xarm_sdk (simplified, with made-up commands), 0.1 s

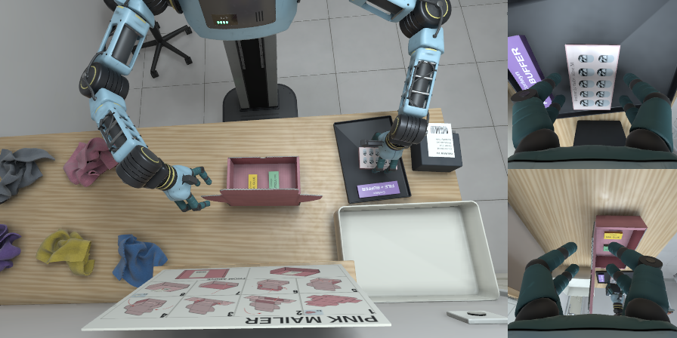R 585 -125 1029, 8 34 -94, -100 4 -7, 42, tips 19 -29 131, 19 29 131, -19 29 131, -19 -29 131. L 451 419 844, -1 0 -100, -100 9 1, 85, tips 19 51 131, 19 -51 131, -19 -51 131, -19 50 131. Base. Camera 745 79 1793, -27 -8 -96, 3 100 -9
right.set_servo_cartesian([585.3, -124.9, 1028.6, -175.9, 20.0, -91.1])
right.set_gripper_position(318)
right.move_thumb(18.8, -28.5, 131.2)
right.move_index(18.6, 29.4, 131.0)
right.move_middle(-18.6, 29.3, 131.1)
right.move_ring(-18.6, -29.1, 131.2)
left.set_servo_cartesian([450.5, 418.9, 843.8, 179.7, -0.2, -94.9])
left.set_gripper_position(647)
left.move_thumb(18.9, 50.6, 131.3)
left.move_index(18.6, -50.5, 131.1)
left.move_middle(-18.6, -50.5, 131.2)
left.move_ring(-18.6, 50.2, 130.9)
base.move(0.0, 0.0, 0.0)

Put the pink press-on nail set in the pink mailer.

right.set_servo_cartesian([585.2, -125.0, 1028.7, -175.9, 20.0, -91.1])
right.set_gripper_position(322)
right.move_thumb(18.8, -28.7, 131.2)
right.move_index(18.6, 29.9, 131.7)
right.move_middle(-18.6, 29.5, 131.0)
right.move_ring(-18.6, -29.4, 131.2)
left.set_servo_cartesian([448.9, 417.0, 826.7, 180.1, 0.0, -95.4])
left.move_thumb(18.8, 50.1, 131.4)
left.move_index(18.6, -50.9, 131.1)
left.move_middle(-18.6, -50.8, 131.2)
left.move_ring(-18.6, 51.0, 130.8)
